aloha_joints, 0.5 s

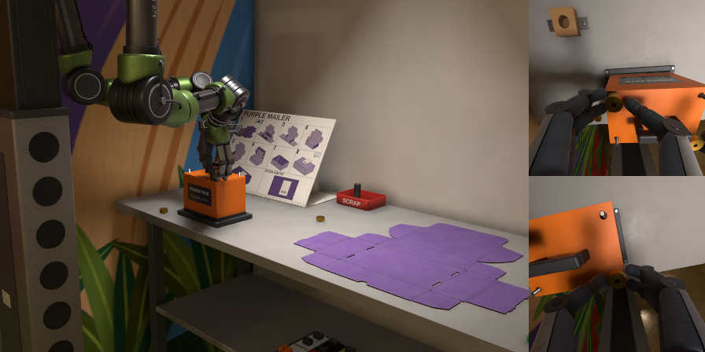R joints -17 -12 106 36 -79 111, 382 -63 946, 1 -1 -100, -11 -99 1, 25, tips 0 -22 145, 12 21 147, -12 20 147. L joints -13 3 91 39 -90 96, 464 60 945, 0 1 -100, -15 -99 -1, 24, tips 0 20 144, 12 -22 147, -12 -20 147. Torso joints 813. Base. Camera -584 -1236 1285, 68 70 -22, 72 -70 1
[-0.231, 0.059, 1.582, 0.688, -1.573, 1.680, 0.19, 0.000, 0.020, 0.144, 0.012, -0.022, 0.147, -0.012, -0.020, 0.147, -0.299, -0.205, 1.856, 0.635, -1.372, 1.940, 0.20, 0.000, -0.022, 0.145, 0.012, 0.021, 0.147, -0.012, 0.020, 0.147, 0.813, 0.000, 0.000, 0.000]

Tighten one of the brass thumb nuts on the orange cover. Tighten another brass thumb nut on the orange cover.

[-0.328, -0.083, 1.736, 0.327, -1.025, 2.607, 0.15, 0.000, 0.018, 0.145, 0.012, -0.019, 0.146, -0.012, -0.018, 0.146, -0.305, -0.040, 1.696, 0.647, -1.964, 1.200, 0.13, 0.000, -0.017, 0.145, 0.012, 0.017, 0.147, -0.012, 0.015, 0.147, 0.813, 0.000, 0.000, 0.000]
